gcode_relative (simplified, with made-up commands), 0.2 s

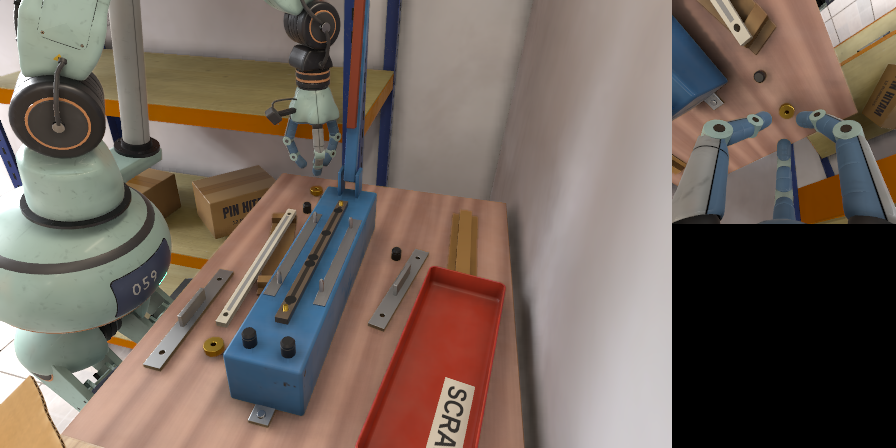R 266 257 76, 0 0 -100, -52 85 0, 33, tips 0 -25 147, 21 12 146, -21 13 146. Base. Camera 570 -490 453, -28 79 -54, 94 33 1

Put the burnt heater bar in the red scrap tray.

G91 G1 X1.1 Y-13.3 Z20.0 A0.0 B0.0 C0.0 S33.6
